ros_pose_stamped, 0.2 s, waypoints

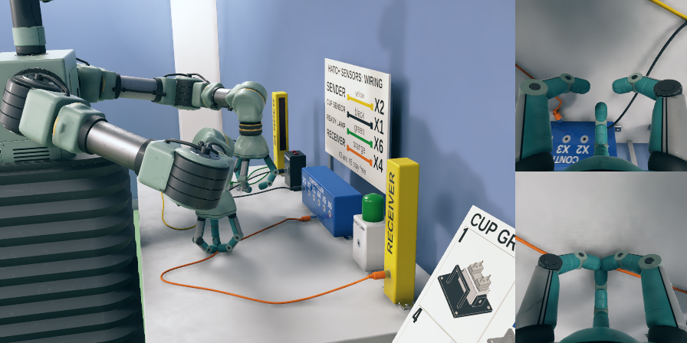R 387 -155 0, 0 1 -100, 88 48 0, 2, tips 0 -9 133, 7 4 132, -8 4 132. L 516 82 59, -2 -3 -100, -47 88 -1, 34, tips 0 25 133, 21 -12 133, -21 -12 133. Base. Camera 234 -1381 530, 19 94 -27, 98 -21 -3
right_pose: {position: {x: 0.3869, y: -0.1547, z: -0.0003}, orientation: {x: -0.510, y: -0.860, z: -0.003, w: 0.002}}
right_gripper: {position: 0.0016}
right_thumb: {thumb_x: 0.0000, thumb_y: -0.0092, thumb_z: 0.1327}
right_index: {index_x: 0.0071, index_y: 0.0043, index_z: 0.1323}
right_middle: {middle_x: -0.0077, middle_y: 0.0043, middle_z: 0.1323}
left_pose: {position: {x: 0.5155, y: 0.0816, z: 0.0590}, orientation: {x: 0.243, y: -0.970, z: 0.010, w: 0.013}}
left_gripper: {position: 0.0336}
left_thumb: {thumb_x: 0.0000, thumb_y: 0.0250, thumb_z: 0.1327}
left_index: {index_x: 0.0214, index_y: -0.0123, index_z: 0.1328}
left_middle: {middle_x: -0.0215, middle_y: -0.0124, middle_z: 0.1325}
base: {forward: 0.0000, left: 0.0000, turn_left: 0.000}

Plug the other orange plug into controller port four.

right_pose: {position: {x: 0.3535, y: -0.1773, z: -0.0016}, orientation: {x: -0.510, y: -0.860, z: -0.002, w: 0.002}}
right_gripper: {position: 0.0013}
right_thumb: {thumb_x: 0.0000, thumb_y: -0.0094, thumb_z: 0.1330}
right_index: {index_x: 0.0073, index_y: 0.0035, index_z: 0.1321}
right_middle: {middle_x: -0.0073, middle_y: 0.0040, middle_z: 0.1319}
left_pose: {position: {x: 0.5236, y: 0.0278, z: 0.0927}, orientation: {x: 0.129, y: -0.990, z: 0.033, w: -0.039}}
left_gripper: {position: 0.0335}
left_thumb: {thumb_x: 0.0000, thumb_y: 0.0245, thumb_z: 0.1328}
left_index: {index_x: 0.0211, index_y: -0.0123, index_z: 0.1327}
left_middle: {middle_x: -0.0210, middle_y: -0.0120, middle_z: 0.1324}
base: {forward: -0.0001, left: 0.0000, turn_left: 0.000}
